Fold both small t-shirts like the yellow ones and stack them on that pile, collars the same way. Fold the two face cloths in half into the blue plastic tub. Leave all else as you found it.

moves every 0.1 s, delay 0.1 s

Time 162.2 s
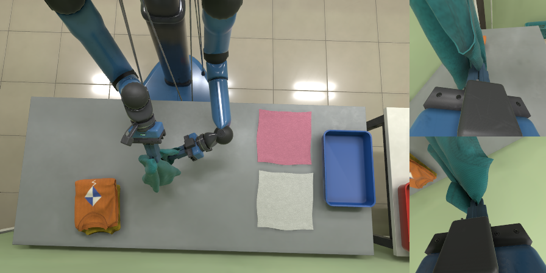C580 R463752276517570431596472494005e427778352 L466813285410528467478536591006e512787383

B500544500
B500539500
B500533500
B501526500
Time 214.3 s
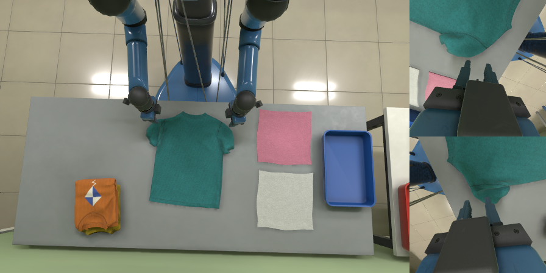C580 R445840331513599490492491401034e430781417 L528840328486598490486508599034e544781413

hold
R504496494499503500500 L499498499500498500500
R508493488499506500500 L499495498500496500500
R510492484499507500500 L500494497500494500500
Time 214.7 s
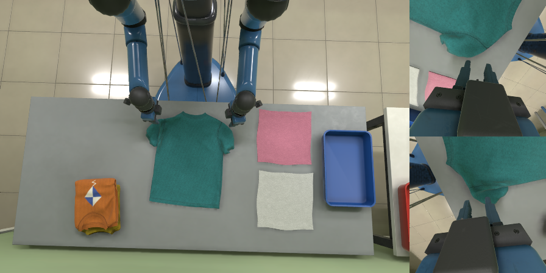C580 R446839330513598488489490401034e429781416 L527839327486598489483508598034e544781413

R511491481499508500497 L500493496499493499500
R512490479499509499500 L500492496499492499500
R514488477499511499500 L500491496499491500500
R516487475499512500500 L500490496499490500500
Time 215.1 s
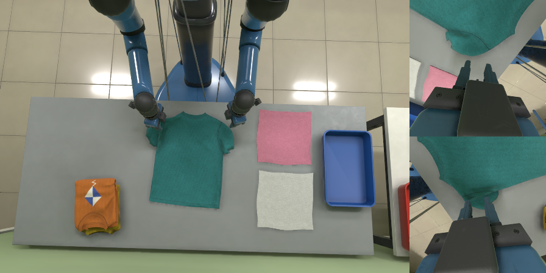C580 R452834320511598485473488404031e428784406 L527836326488598486471510595034e545781413

R517487473499512500500 L500490496499490500500
R518486471499513499500 L500489495499489500500
R519486469499514498500 L500488494499488500500
R520486468498515498497 L500487493498488501500
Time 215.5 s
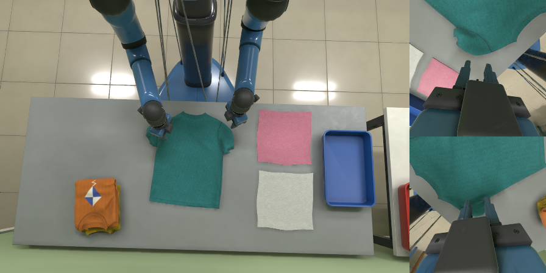C580 R459829308509598482457487411031e429786396 L527831324491598484457511590034e545781412

R521485467498516499500 L500488494498487501500
R522485466499516498500 L500487494499487501500
R523486466499516498500 L499486494499487502500
R523486465499517498500 L499487493498486502500
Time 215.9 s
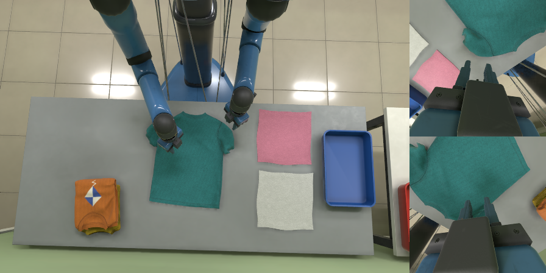C580 R469823294507597478436487424028e434787380 L527825321493598480440512579034e546782411

R523486464499517497500 L500487494498486502500
R523487464499517497500 L500486494498486503500
R524487465498517497500 L500486493498486503500
R524488466498517497500 L500487494499487503500
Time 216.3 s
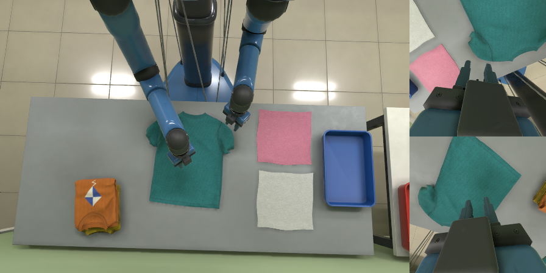C580 R479817277504597475418489444028e443784363 L527819318494597475423512563034e546783409

R523488466499516497500 L500487494499487503500
R523489467499515497500 L500488494498487503500
R523490468499515497500 L500488494498488503500
R522490469499515497500 L500488494499488503500
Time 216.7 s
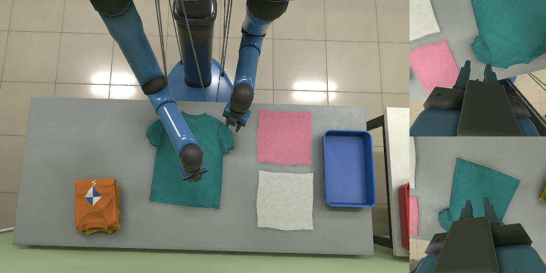C580 R490812262501596473406492466028e452778348 L527814315495596472412509546034e546783406

R521490470498515497500 L501489494499489503500
R519492473498514497500 L501490495499490503500
R518492475499512497500 L500490495499490503500
R517493476499511498500 L500490496499490503500
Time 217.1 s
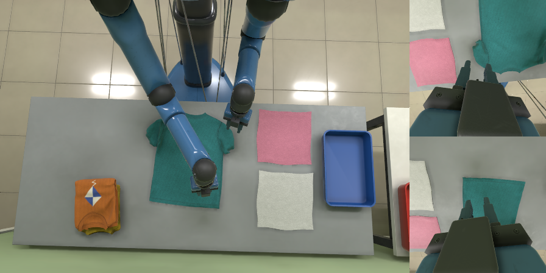C580 R499809249499596471401495488028e460769336 L528809313495595469405505531034e545784403

R516494478499511498500 L500492496499491503500
R515495481499510497500 L501493496499493502500
R513495483499508498500 L501493497499494502500
R511496485500507498500 L500494498499494502500
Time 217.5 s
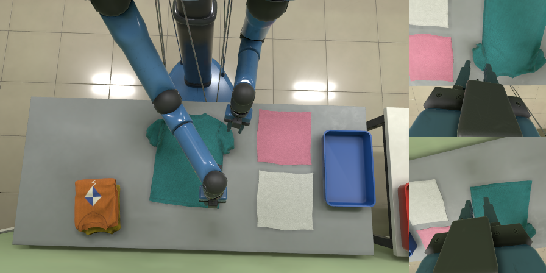C580 R506806240497596471400499505028e466759327 L528806311496594467402502518034e545785401

R509496488500506498500 L500495498499495502500
R505498493 L500497499500497501500
R502499498499501500500
hold
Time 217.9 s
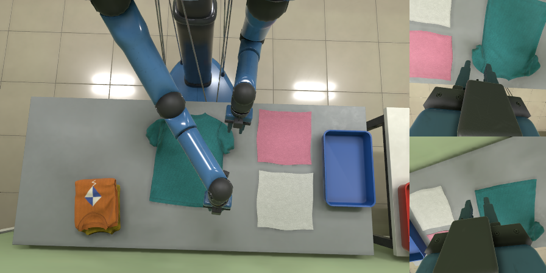C580 R509805235497596471401500512028e470751321 L528804310496594467401500512034e544785400

hold
hold
hold
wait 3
R500501500
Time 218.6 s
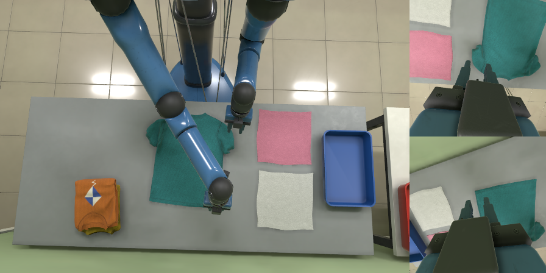C580 R509805235497595470401500512028e470751322 L528804310496594467401500512034e544785400

R500505500e500505500 L500504501e500505500
R500511500e500512500 L500511500e500512500
R500516501e500518500 L500517500e500518500
R500521500e500520500 L500521500e500520501
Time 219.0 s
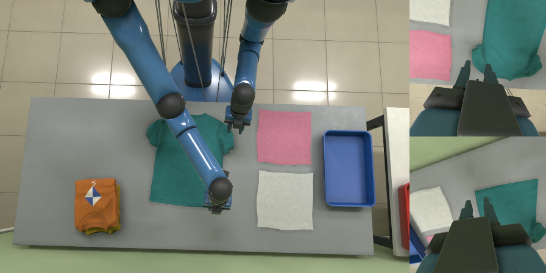C580 R509809236497595470401500512028e470754322 L528807310496594467401500512034e544788400

R500525500e500521500 L500525500e501520503
R500524500e500520500 L500524500e501520503
R500521500e500520500 L500521500e500520501
R500519500e500520500 L500519500e500520500
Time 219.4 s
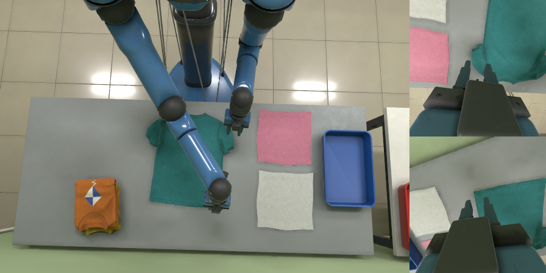C580 R509820236497596471401500512028e470763322 L528818310496594467401500512034e545796401

R500518500e500520500 L500518500e500520500
R500519500e500520500 L500519500e500520500
R500520500e500520500 L500520500e500520500
R500520500e500520500 L500520500e500520500
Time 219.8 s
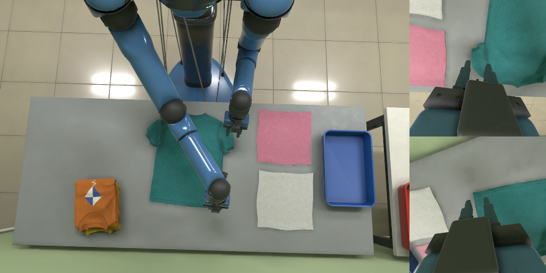C580 R509828235497595470401500512028e470772322 L528827310496594467401500512034e545805401

R500520500e500520500 L500520500e500520500
R500520501e500520500 L500519500e500520500
R500519501e500520500 L500519500e500520500
R500519500e500520500 L500519500e500520500
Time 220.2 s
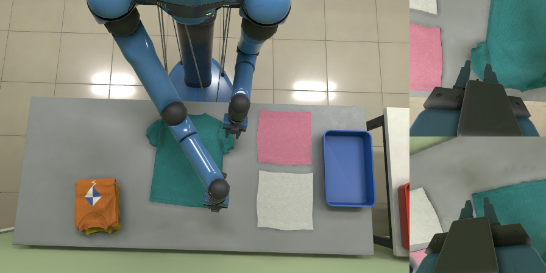C580 R509838236497595471401500512028e470780322 L528836310496594467401500512034e545814401

R500519500e500520500 L500519501e500520500
R500518500e500520500 L500518501e500520500
R500518500e500520500 L499518500e500520499
R499516500e500520500 L499516500e500520498
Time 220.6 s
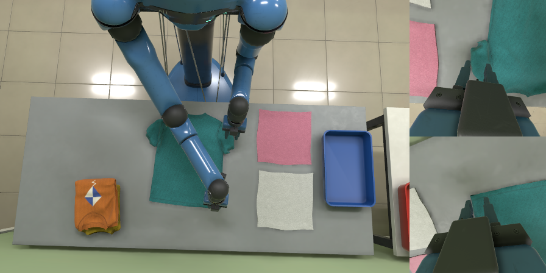C580 R509846236497595470401500512028e470789322 L528845310496594467401500512034e545823401

R499511500e500517500 L500511500e499518497
R500505500e500509500 L500505500e499510498
hold
hold
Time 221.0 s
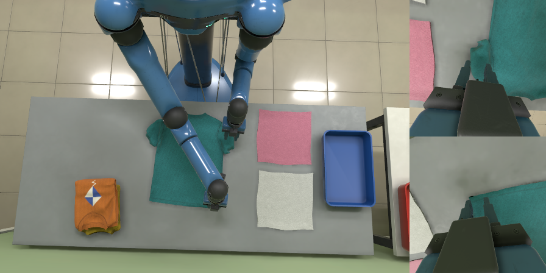C580 R509850235497595470401500512028e470796322 L528849310496594467401500512034e544830399

hold
hold
R500505501 L501506500502500500500
R501509501501500500500 L502511499505500499500
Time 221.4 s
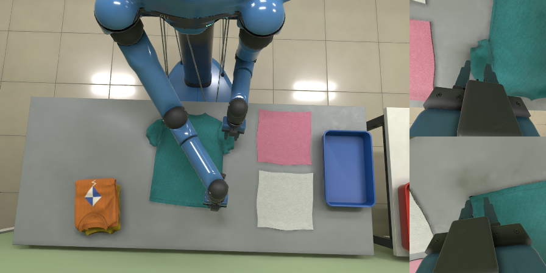C580 R509850235497595470401500512028e470796322 L528849310496594467401500512034e544830400

R501513500 L503515498507500499500
R501515499 L504517497508500499500
R501516500501500500500 L504518497509500499500
R502515501 L504518498509500499500
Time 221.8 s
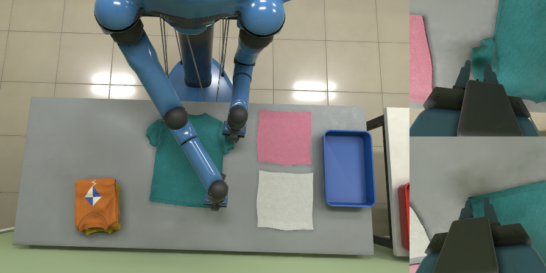C580 R509857236497596472401500512028e470795321 L529856309497597478401500512034e543831395

R502512501 L503515498507500499500
R501510501501500500500 L502511499505500499500
R500505500 L501506500503500499500
R500501500
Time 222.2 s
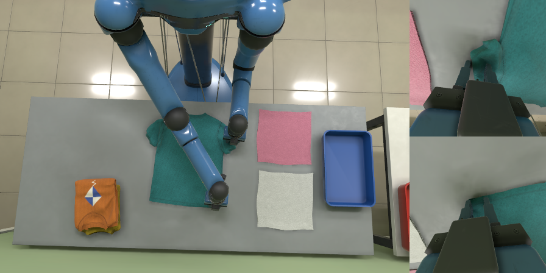C580 R510862236496596473401500512028e471793320 L530862309499599487401500512034e542832390

hold
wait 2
R500501500 L500501500
R500502499
R500503499
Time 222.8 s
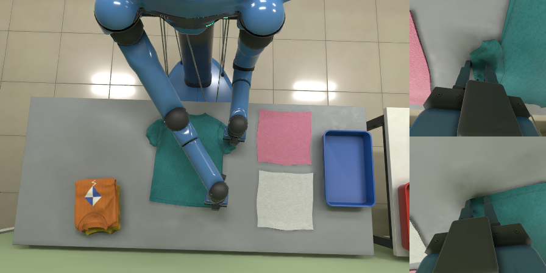C580 R510862236497596473401500512028e471792319 L530862309499599488401500512034e542832390

R499503499 L500501500
hold
hold
R500503500
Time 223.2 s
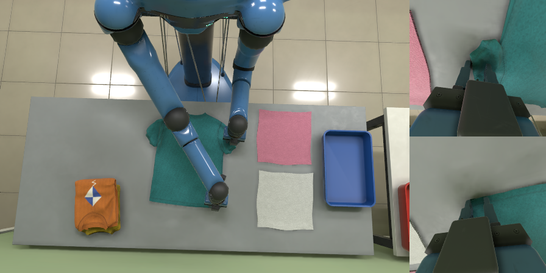C580 R510862235497596473401500512028e472791319 L530862309499599488401500512034e542832390

L500502500
R499504500
R499504500500500500494 L500501500500500500494
hold
R498504500500500500490 L499501500500500500487
R496504500 L497501500
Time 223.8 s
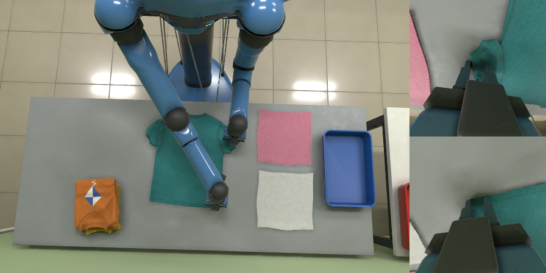C580 R510862235497596473401500512022e472791319 L530862309499599487401500512034e542832390

R495504501500499500493 L496501500500500500484
R495504501 L496501500
R495505501500500500497 L496502500501500500494
R495505501 L496502500
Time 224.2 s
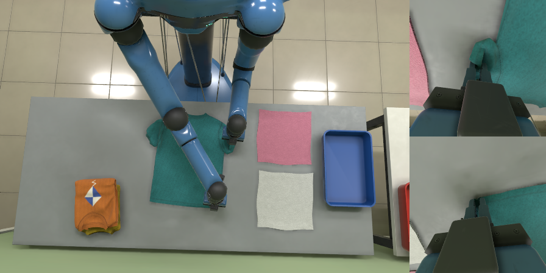C580 R509862235497596472401500511011e470793320 L529862309499599487401500512014e542832390

R495505501501500501495 L496502500500500500495
R495505501 L497502500
R496505501 L497502500
L498502499
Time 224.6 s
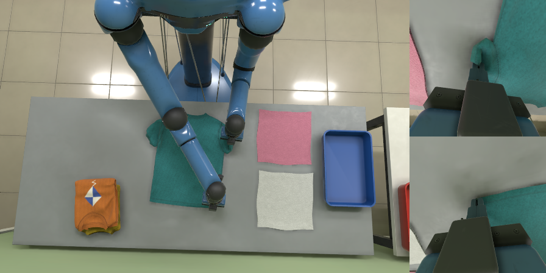C580 R507862235497596472401500511003e470794320 L528862309499599488401500512002e542832390

hold
hold
R498505501
hold
hold
L500503499
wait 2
R498503501500500500500 L500499499498500500500
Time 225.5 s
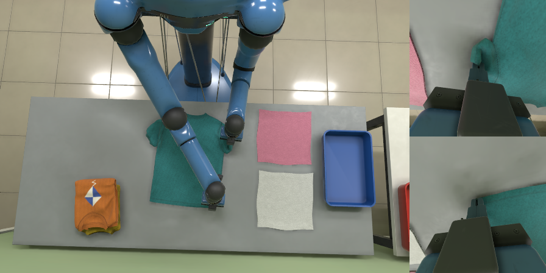C580 R507862236497596472401500511003e469795320 L527862309499599488401500512002e542832390

R498502501500500499500 L499496499497500500500
R498500501 L498493500496500501500
R498498501500500498500 L498490501496500501500
R499496501499500498500 L498489501495500501500
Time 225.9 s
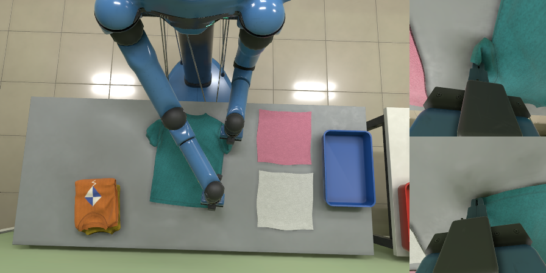C580 R506862236498596472401501511003e468797321 L527861309498599484401500512002e543832392

R499495500499500497500 L496488500494500500500
R498494500499500497500 L495487501494500500500
R497494500499499496500 L494487501493500501500
R497494500499499495500 L491486501492500500500
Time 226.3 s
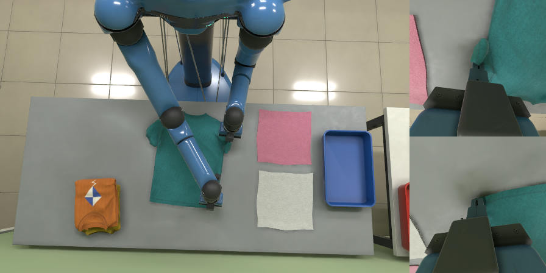C580 R506860236501596471401505512003e466800323 L525855309497597476401500512002e544831394

R496494501498499494500 L488485502492500500500
R494494501498499493500 L485485502492500500500
R492494501498499493500 L482486502492499499500
R493494501498499492500 L481489502494499498500
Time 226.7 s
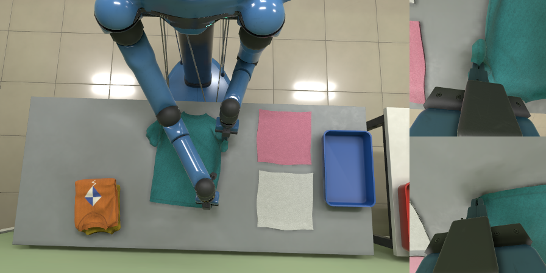C580 R504857236510594469401514510003e462805326 L520849310497593464401502512002e547830398

R493496501498499491500 L481492502497500498500
R492497500499499491500 L480493502498500498500
R492497500499498491500 L480495502499499497500
R492498501499498491500 L480497503499499497500
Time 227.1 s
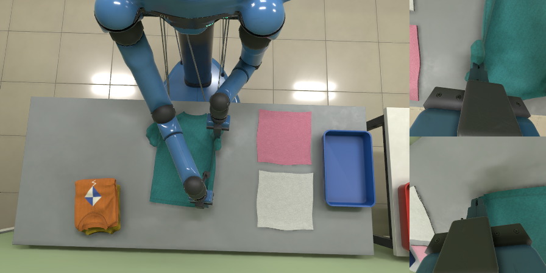C580 R500855236523592467404527508003e456810329 L512845311501591458401506510002e549831394

R491500501499499491500 L479499503500500497500
R492501501500499491500 L479503503501500497500
R491502502501498491500 L479506502502499496500
R492502501501498492500 L480508502503499496500
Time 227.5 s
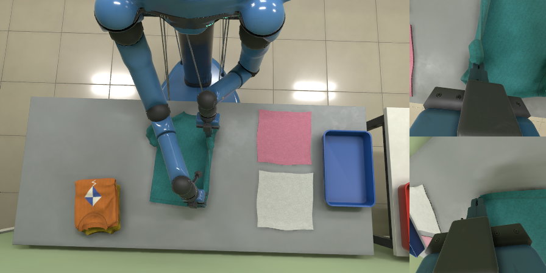C580 R497855237536587467408540505003e450814332 L502845312506590457401511509002e547832387

R493504501501499492500 L481509502503499497500
R493504501501499493500 L483510502503499497500
R494503501500499493500 L484510502503500496500
R495503500500499494500 L487511502503500496500
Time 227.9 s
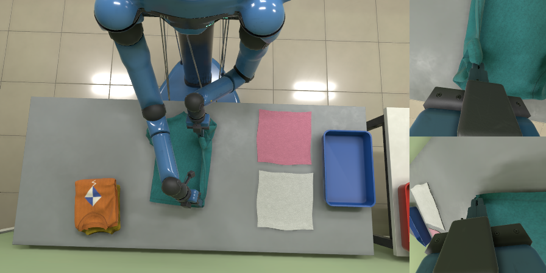C580 R493857237547583469414550504003e446815333 L494849313512592461402516508002e541832381

R495504500500499495500 L489512501502499497500
R496503501500499495500 L490512501502499497500
R497503501501499495500 L491511501502499497500
R498503501501499496500 L493510502
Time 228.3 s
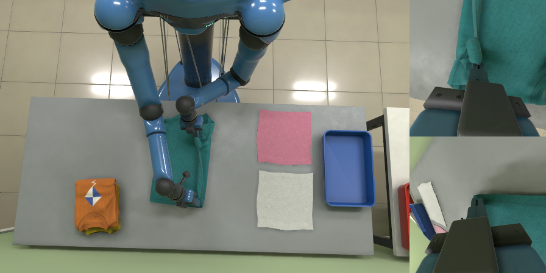C580 R491858237554578469418557502003e443816334 L488854313517592465403521508002e537832378

R498503500500499497500 L494508501501500498500
L497504501
hold
L500500500
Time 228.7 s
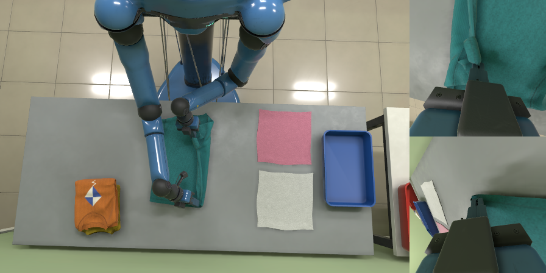C580 R490859237558576471421561502003e442816333 L486857314520592467403524508002e535832377

hold
R500499501500500500510 L500500500500500500510
R499499500500500500506 L499500500500500500506
R499499500500500500511 L498499500500500500512
R498498500 L497499500
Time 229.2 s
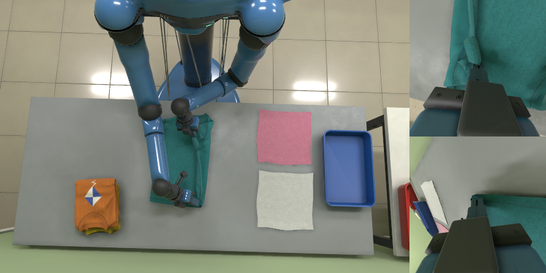C580 R490859238558576471421561502003e442816334 L486858314520592467403524508004e535832377

R498498500500500499511 L497500500499500501509
R497497500 L497500500
R497497500500500500506 L497499501499500501513
R497497500 L496499501499500502500
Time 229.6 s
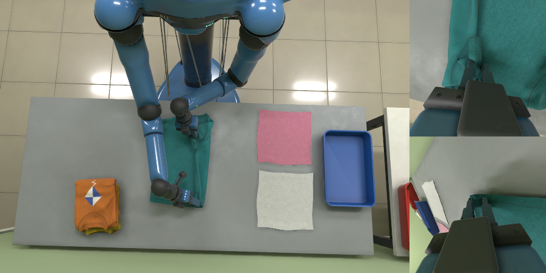C580 R489858238558576471421562502027e441817334 L484857314519592466403523508028e535832376

R496497501500500500503 L496499500499501502500
R495497501 L496498500499501502500
R495498501 L495498500499501502500
R494498501500500501500 L494497500499501503500
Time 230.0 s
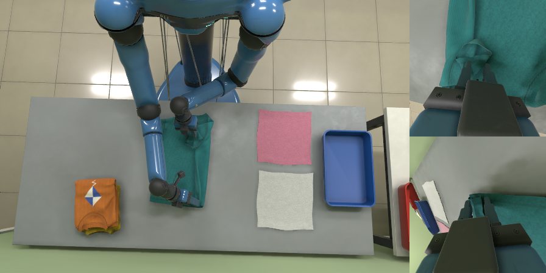C580 R487857238558576471421561502030e441817334 L483857314516592464402520508029e535832377

R492497501500500502500 L493496500499500504503
R490496501500500503500 L494495500499500504500
R489496502500501504500 L494494499499501504500
R488495503500501505500 L495493498499501504500
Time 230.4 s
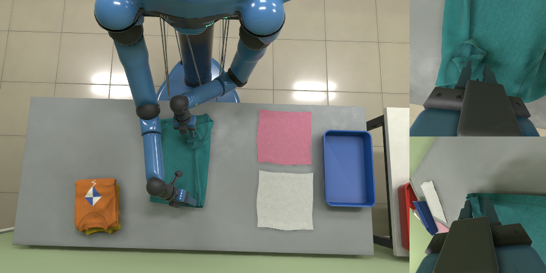C580 R484856238556577471419559502030e440817334 L480855314511592463402515508032e535832377

R486493504501501505500 L496492497499501504500
R484491505501501506500 L497490496499501505500
R484490507501500507500 L497489495499501505500
R484489507501500507500 L497489494499501505500
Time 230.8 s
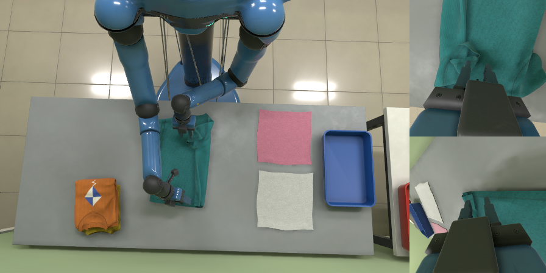C580 R478853240549582470415553504030e439818336 L478852312504592461401509510032e535832376

R484488507501501507500 L498488494499501504500
R484488508501501508500 L499488494499501504500
R485489507501501507500 L499490494499501504500
R491493504501500504500 L500493496
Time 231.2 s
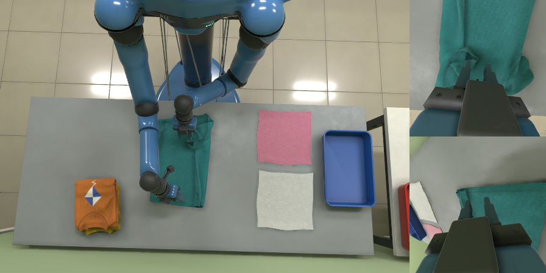C580 R470848243539587471410543505030e438819337 L477847310497592460401502511032e534832376

L500497499500500501500
L500500500
hold
hold
